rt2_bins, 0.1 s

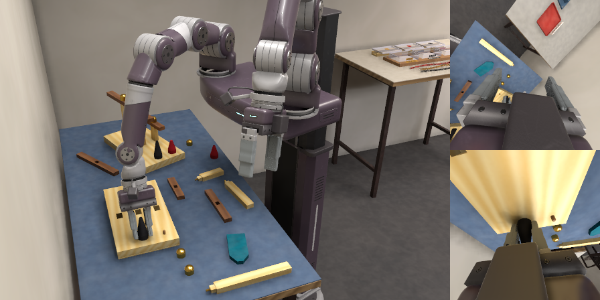R 492 78 52, 10 34 -94, -96 27 0, 29. L 350 394 361, 27 19 -94, 89 31 32, 94. Base. Camera 870 1016 845, -50 -72 -48, -82 58 -1

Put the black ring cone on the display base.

0 128 128 126 128 128 128 255 128 128 128 128 128 128 0 128 128 128
